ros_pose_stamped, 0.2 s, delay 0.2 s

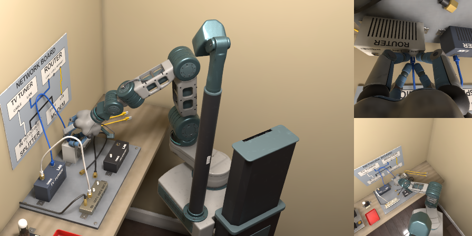R 434 416 124, 45 50 -74, -17 86 47, 19, tips 0 -22 158, 23 0 157, 0 16 156, -16 0 157. Base. Camera -910 912 1312, 64 -47 -61, -55 -83 7
pose: {position: {x: 0.4343, y: 0.4163, z: 0.1240}, orientation: {x: -0.025, y: 0.933, z: 0.259, w: 0.249}}
gripper: {position: 0.0188}
thumb: {thumb_x: 0.0000, thumb_y: -0.0223, thumb_z: 0.1578}
index: {index_x: 0.0230, index_y: 0.0000, index_z: 0.1572}
middle: {middle_x: 0.0000, middle_y: 0.0155, middle_z: 0.1562}
ring: {ring_x: -0.0157, ring_y: 0.0000, ring_z: 0.1566}
base: {forward: 0.0000, left: 0.0000, turn_left: 0.000}

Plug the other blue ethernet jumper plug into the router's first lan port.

pose: {position: {x: 0.4328, y: 0.4122, z: 0.1228}, orientation: {x: -0.025, y: 0.933, z: 0.259, w: 0.248}}
gripper: {position: 0.0035}
thumb: {thumb_x: 0.0000, thumb_y: -0.0233, thumb_z: 0.1583}
index: {index_x: 0.0242, index_y: 0.0000, index_z: 0.1580}
middle: {middle_x: 0.0000, middle_y: 0.0048, middle_z: 0.1512}
ring: {ring_x: -0.0029, ring_y: 0.0000, ring_z: 0.1498}
base: {forward: -0.0001, left: 0.0000, turn_left: 0.000}
